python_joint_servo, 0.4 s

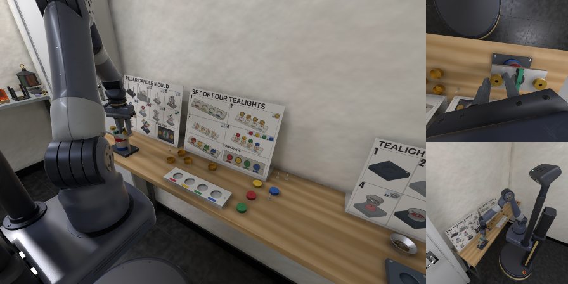R joints -45 36 93 0 52 22, 364 307 118, 0 0 -100, -40 92 0, 32. Torso joints 506. Base. Camera -91 -452 535, 73 46 -51, 54 -84 1
arm.servo_j([-0.789, 0.620, 1.623, -0.003, 0.900, 0.379])
arm.gripper.move(0.032)
torso.move(0.506)
base.move(0.000, 0.000, 0.000)

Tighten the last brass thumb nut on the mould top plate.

arm.servo_j([-0.787, 0.620, 1.625, 0.003, 0.898, -0.605])
